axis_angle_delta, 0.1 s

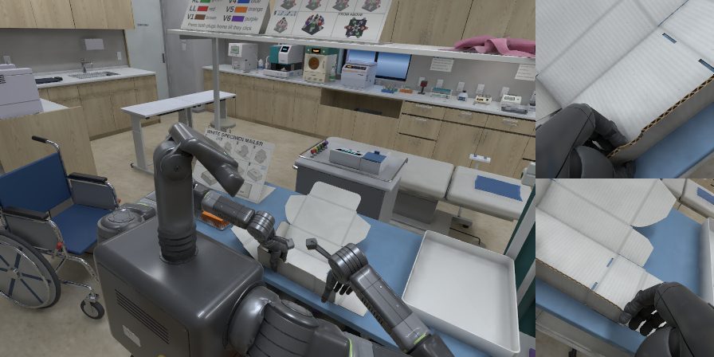R 374 -179 97, -12 21 -97, 99 -1 -12, 50, tips 15 14 124, 21 79 125, 4 80 125, -13 80 122, -28 82 110. L 433 41 18, -19 -1 -98, -98 8 19, 0, tips 16 -44 121, 19 -58 124, 4 -58 123, -12 -57 121, -28 -58 109. Base. Camera -287 -373 788, 75 48 -45, 56 -83 4

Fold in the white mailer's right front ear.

right position: -1.2 1.8 -2.9; rotation: -0.83 0.33 -0.44 2.3; gripper: 5.0; thumb: 0.0 0.0 0.0; index: 0.0 0.0 0.0; middle: 0.0 -0.1 0.0; ring: 0.0 0.0 0.0; little: 0.0 -0.1 0.0
left position: -0.4 0.1 -0.6; rotation: 0.43 0.90 0.07 0.9; thumb: 0.3 -2.2 -1.2; index: 0.1 1.8 -0.7; middle: 0.1 0.6 -0.3; ring: 0.0 0.3 -0.1; little: 0.0 0.0 0.0
base: 0.0 0.0 0.0
